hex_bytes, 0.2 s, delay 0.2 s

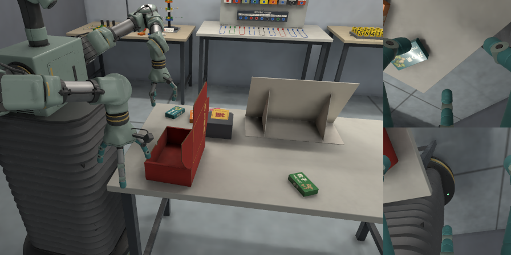R -194 531 688, 0 100 0, -77 0 -64, 142, tips 0 -82 146, 71 41 147, -71 41 147. L -135 554 1211, 1 100 1, -45 2 -89, 100, tips 0 58 147, 50 -29 147, -50 -29 147. Base. Camera 1469, 1 50 86, 100 -1 0

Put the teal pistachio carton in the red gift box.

7FD7FC7FF80080080000080080080080080080080080080077E69B89A7FD80AB414B8800800800800800800800800800800800800
